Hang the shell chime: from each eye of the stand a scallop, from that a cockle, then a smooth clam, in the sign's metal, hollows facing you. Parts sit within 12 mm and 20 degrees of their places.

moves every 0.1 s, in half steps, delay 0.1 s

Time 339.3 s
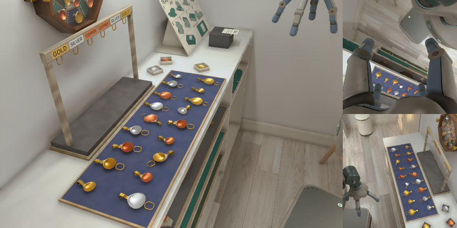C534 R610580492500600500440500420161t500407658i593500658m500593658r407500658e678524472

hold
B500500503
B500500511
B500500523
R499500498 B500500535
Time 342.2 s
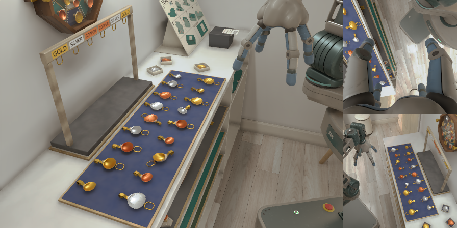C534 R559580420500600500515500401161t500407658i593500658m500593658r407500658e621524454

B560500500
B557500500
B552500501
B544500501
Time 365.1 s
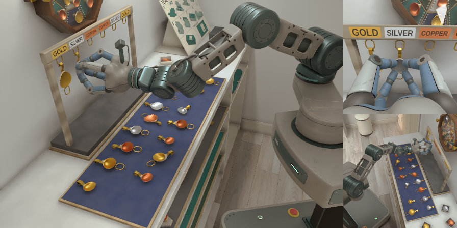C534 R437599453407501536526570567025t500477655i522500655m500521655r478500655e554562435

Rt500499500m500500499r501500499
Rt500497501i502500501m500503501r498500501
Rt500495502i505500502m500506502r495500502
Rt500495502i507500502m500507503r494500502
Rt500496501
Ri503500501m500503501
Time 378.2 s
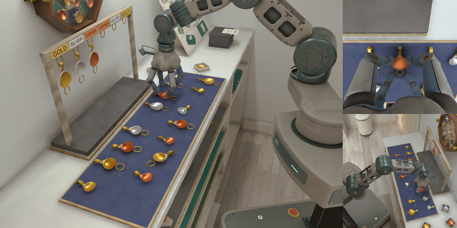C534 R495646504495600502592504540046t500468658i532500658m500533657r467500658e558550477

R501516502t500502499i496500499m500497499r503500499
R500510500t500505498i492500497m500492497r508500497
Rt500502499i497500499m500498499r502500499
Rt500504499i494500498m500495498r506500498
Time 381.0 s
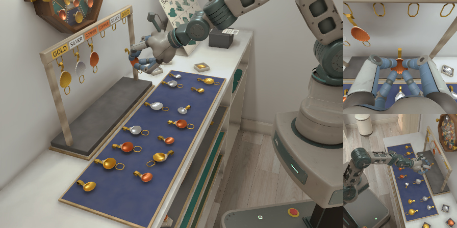C534 R469605487416542533554564555025t500477655i521500655m500521655r478500655e581538455

R443472478523500554500
R455482488517500542500
R466492497512500528500
R477498502508500514500
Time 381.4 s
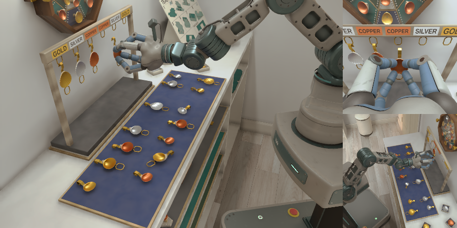C534 R459598483407508536531571564025t500477655i521500655m500521655r478500655e572548451

R488500504
R495500503501500502500
hold
hold
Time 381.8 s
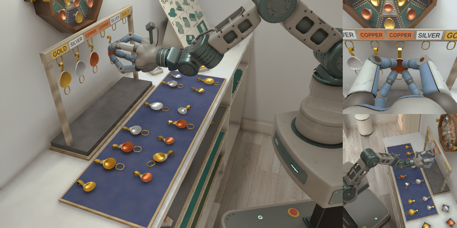C534 R456598483407500536526570566025t500477655i521500655m500521655r478500655e569552451

R492492506503502500500
R485486510506502501500
R481488511
R482494510
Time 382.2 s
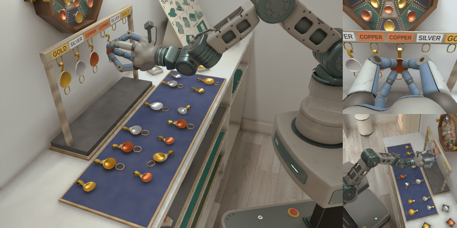C534 R454596484407499537526569567025t500477655i521500655m500521655r478500655e568552451

R485498506
R486504505
R491508501
R497512502
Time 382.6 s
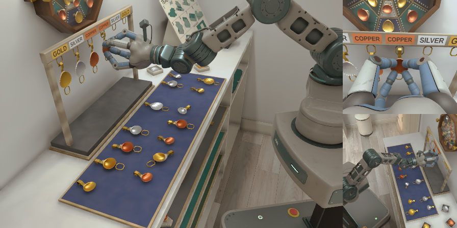C534 R451596486407499537526569568025t500477655i521500655m500521655r478500655e565553453

R501514502
R500512500
R500508500
hold
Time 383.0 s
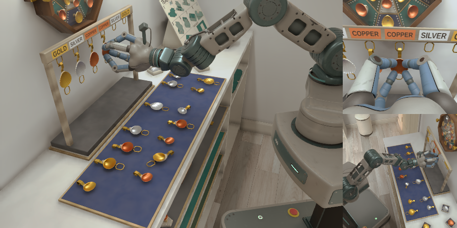C534 R450598486407499537526569568025t500477655i521500655m500521655r478500655e564555453

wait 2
Rt500503499m500496498
Rt500501500i497500499m500499500r503500499
Rt500497501i503500501m500504501r498500501
Rt500495502i507500502m500507503r494500502
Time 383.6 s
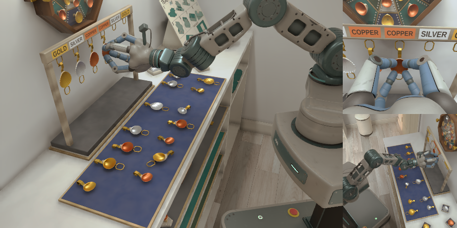C534 R450599486407499537526569568025t500477656i521500655m500521655r478500655e564555453

Rt500494502i508500502m500508503r494500502
Ri506500502m500505502r495500502
hold
R505500497t500492500i508500500m500508500r492500500
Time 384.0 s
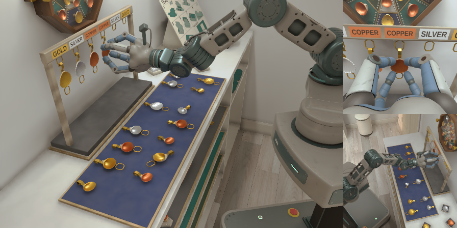C534 R450599486407499537526569568038t500471658i528500657m500528657r472500657e564555453

R514500492r492500500
R528502491497500492500
R541508489490500478500t500498500i503500500
R549518490484500463500
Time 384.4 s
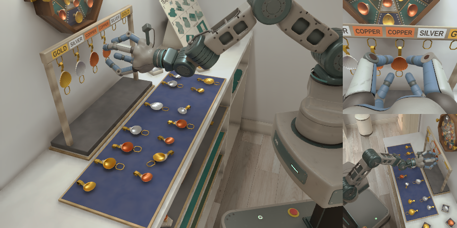C534 R456600485407507537531569565052t500464658i535500657m500535657r464500657e569550452

R555530491479500449500
R555542495475500440500
R554548497473500436500
R550552499473500436500
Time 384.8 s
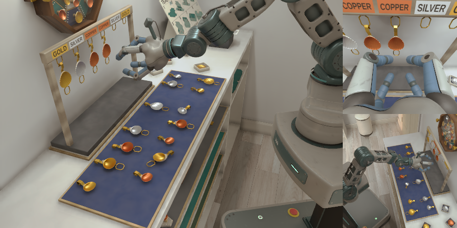C534 R466608483416543534555562556053t500464658i536500657m500536657r464500657e578540454

R547556501473500436500e499492523
R544560503474500438500
R542564505474502438500
R538568505474502438500
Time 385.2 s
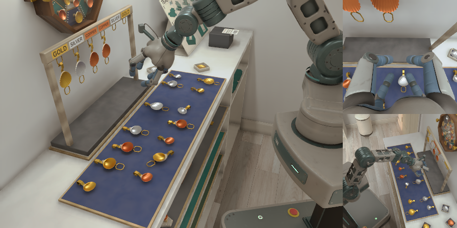C534 R478621483445581522579541546053t500464658i536500657m500536657r464500657e578537458

R535574505474502438500
R531574505475500444500
R521566505481500455500
R512552504488502469500
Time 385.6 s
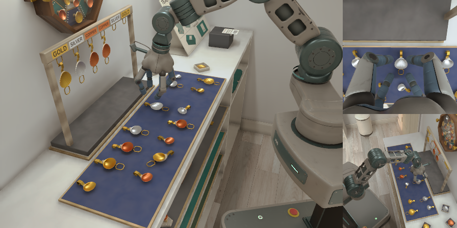C534 R486638484488599505591509541053t500464658i536500657m500536657r464500657e559545467

R506536501494502485500
R501522502498500494500
R501510502499500498500
R500504500
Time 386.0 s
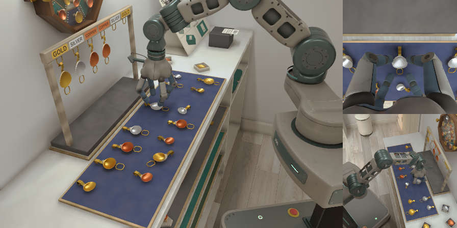C534 R487644484495600502592503540053t500464658i536500657m500536657r464500657e554548468

hold
hold
R499510498t500505500i496500500m500495500r505500500
R502520499e503514500
R502524499t500505500i496500500m500495500r505500500
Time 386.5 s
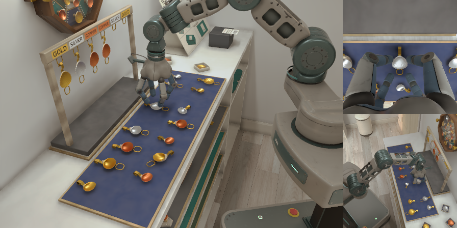C534 R487645484495600502592504540051t500465658i535500657m500535657r465500657e554549468

R503522500t500505500i496500500m500495500r505500500
R499516498i496500500r504500500
R500510500t500502499i498500499m500498499r502500499
Rt500505498i493500498m500493497r507500497
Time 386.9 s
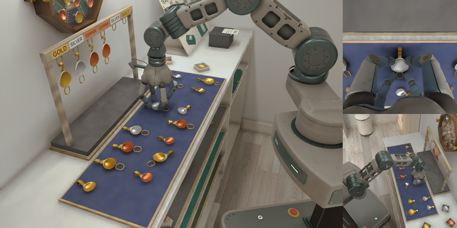C534 R487649484495600502592503540039t500471658i530500657m500529657r471500657e553551468

Rt500502499i498500499m500498499r502500499
Rt500504499i495500498m500494498r506500498
R502502499t500505499i492500498m500492498r508500498
Rt500502499i497500499m500496499r504500499
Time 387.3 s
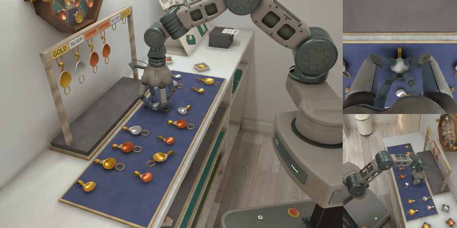C534 R488650484495600502592504540032t500475656i526500656m500525656r475500656e553552468

Ri499500500m500500501r501500500
Rm500501500
R500500500t500501501i499500500m500499500r501500500
Rt500499501i501500500m500501500r499500500
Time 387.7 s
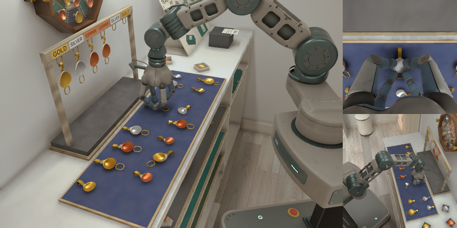C534 R488650484495600502592504540026t500477655i523500655m500522655r478500655e553552468

hold
R500498500t500500499i499500500m500499500r501500500
R500494500t500501500i500500501m500499500r501500500
R498482501t500501500
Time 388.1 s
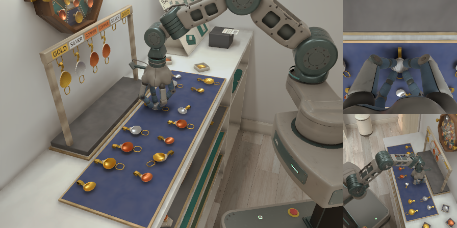C534 R488650484495600502592504540027t500477656i523500655m500522655r477500655e553551468

R498468501501500502500
R495446503504500509500
R493428505508500519500
R488414511514500534500
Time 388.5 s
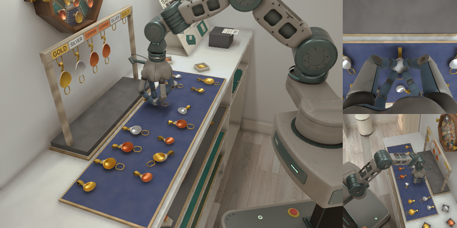C534 R487641485490599504591507540025t500477656i523500656m500522655r478500655e559546467

R484408516520500550500
R479412519524500559500
R476422522525500563500
R472434522525500563500t500501500i498500499m500499500r501500500e574486477
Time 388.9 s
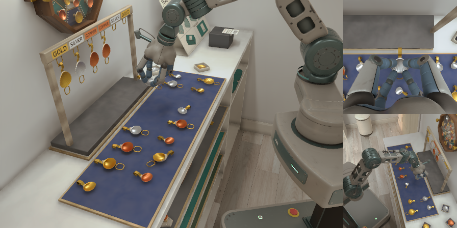C534 R483624488460590516585530542025t500477656i523500656m500522655r478500655e573537463

R472440522527500564500t500502499i497500498m500497499r502500499
R469446522527500564500i496500498m500496498r504500498
R464450522526498565500t500503499i495500498m500495498r505500498
R461456527527500567500t500504498i494500497m500494497r506500497
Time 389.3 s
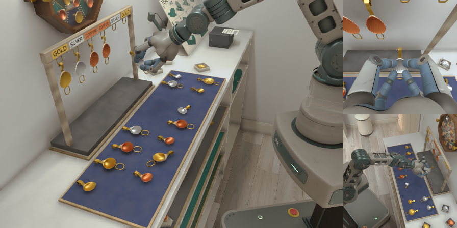C534 R475610493425559530564557551025t500478656i523500655m500521655r479500655e585536459

R461460527526500565500i493500497m500494497r506500497
R462474522522500553500
R467484518517500542500
R473490514511500526500
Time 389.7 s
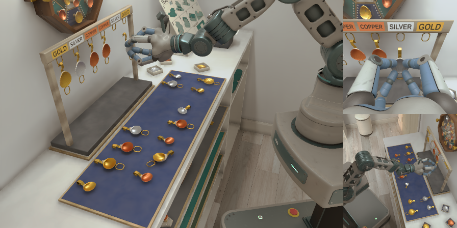C534 R467600498408515536536570562024t500478655i523500655m500521655r479500655e579543460

R480496509506500515500
R489500505t500503499i495500498m500496498r504500498
R494502502t500502500i497500499m500498499r503500499
hold
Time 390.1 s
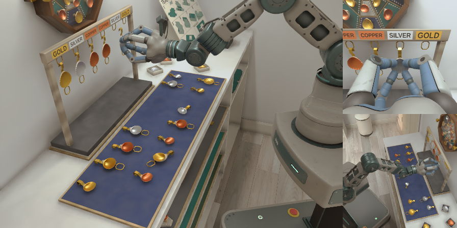C534 R463598500407500536526571566024t500478655i523500655m500521655r479500655e574549461

hold
hold
R492494503500498500500
R485486506
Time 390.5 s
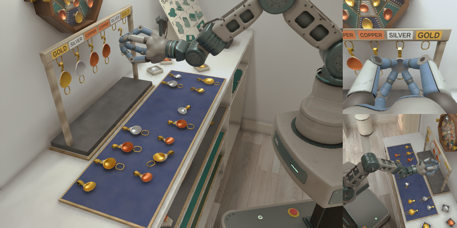C534 R462598500407500536526571566024t500478656i523500655m500521655r479500655e574549461

R481488508
R482494505e493508505
R484500509e492512506
R486502508e493512505
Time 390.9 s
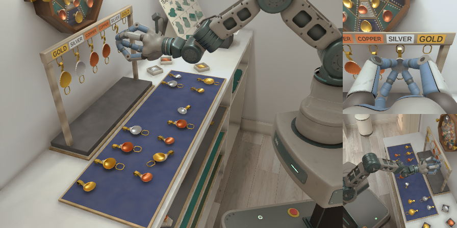C534 R459596502407500536525571566024t500478656i523500655m500521655r479500655e572549463

R492508503e492508503
R497514500
R500512500
R500512500
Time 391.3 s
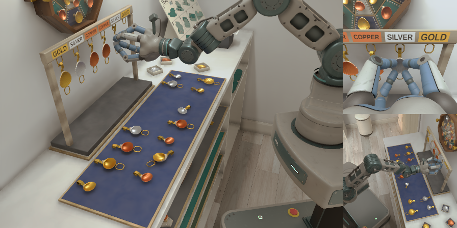C534 R457597503407500536525571566024t500478656i523500655m500521655r479500655e571551464

R500508500
hold
hold
hold
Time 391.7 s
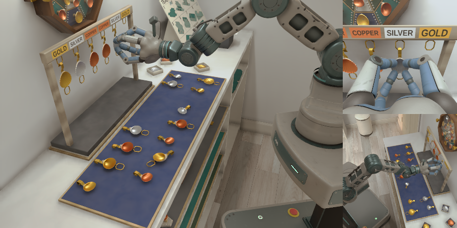C534 R457599503407500536525571566024t500478656i523500655m500521655r479500655e570552464

Rt500499500i499500500m500500501r500500499
Rt500496501i503500501m500504502r496500501
Rt500494501i506500502m500507502r493500502
Rt500494501m500507502r493500502
Rt500497501
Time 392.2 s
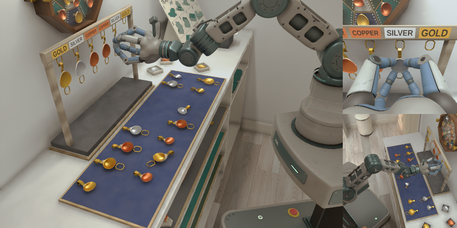C534 R457599503407500536525571566033t500473657i526500657m500525657r475500656e570552464

Rr498500501
R506500498t500492500i508500500m500509500r492500500
R515500494500498503500
R533502494497498495500t500494500
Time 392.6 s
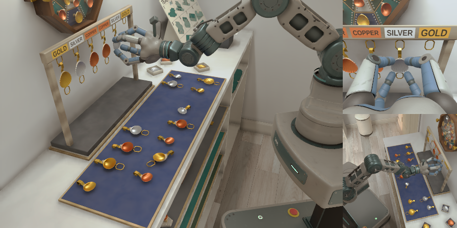C534 R458599502406500535525571566048t500466657i533500657m500533657r467500657e571552464

R553508499492500481500r497500500
R576516508486500466500
R596526523482500454500
R609534534481500448500
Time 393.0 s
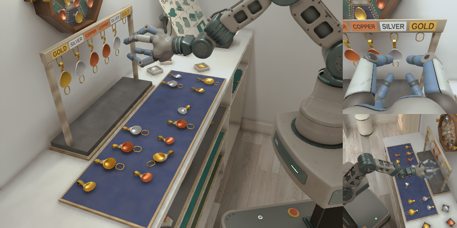C534 R474603504409523535540569560053t500464658i536500657m500536657r464500657e584541464

R610540535478500447500
R610542538477498446500
R500500500500500500500
hold
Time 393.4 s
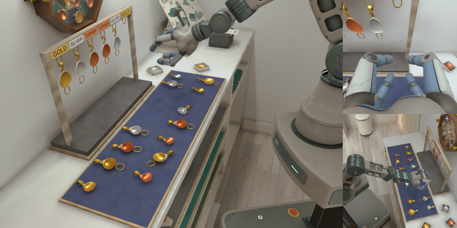C534 R492610511420552531560561552053t500464658i536500657m500536657r464500657e596534466

hold
hold
hold
hold
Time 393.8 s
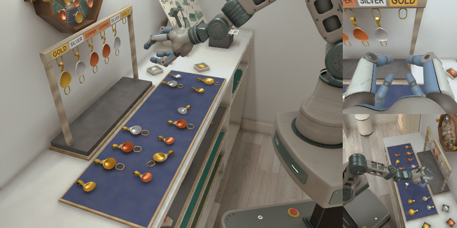C534 R486608508415542533553564555053t500464658i536500657m500536657r464500657e593535465

B500500495
B499500483
B498500466
R501500502 B498500451
